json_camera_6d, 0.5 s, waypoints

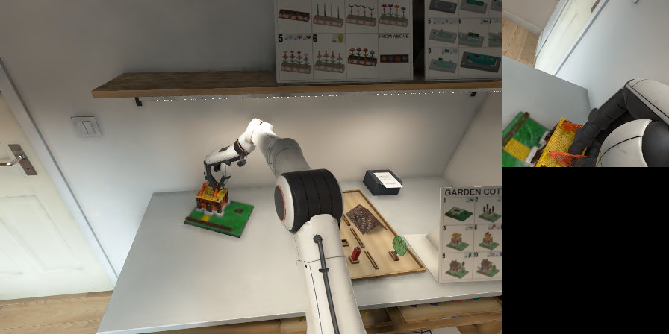R -132 73 929, -10 81 57, -94 -26 20, 0, tips 21 59 176, 34 76 177, 9 77 178, -14 61 79, -31 60 72. Base. Camera 704, 0 -84 -54
{"arm": {"position": [-0.132, 0.073, 0.929], "rotation": [-0.315, 0.519, -0.794, -0.944, -0.260, 0.204], "gripper": 0.000, "thumb": [0.021, 0.059, 0.176], "index": [0.034, 0.076, 0.177], "middle": [0.009, 0.077, 0.178], "ring": [-0.014, 0.061, 0.079], "little": [-0.031, 0.060, 0.072]}, "base": [0.000, 0.000, 0.000]}

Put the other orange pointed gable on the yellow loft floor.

{"arm": {"position": [-0.131, 0.074, 0.929], "rotation": [-0.315, 0.520, -0.794, -0.944, -0.260, 0.204], "gripper": 0.000, "thumb": [0.024, 0.086, 0.165], "index": [0.031, 0.063, 0.172], "middle": [0.008, 0.062, 0.170], "ring": [-0.014, 0.062, 0.079], "little": [-0.031, 0.059, 0.072]}, "base": [0.000, 0.000, 0.000]}
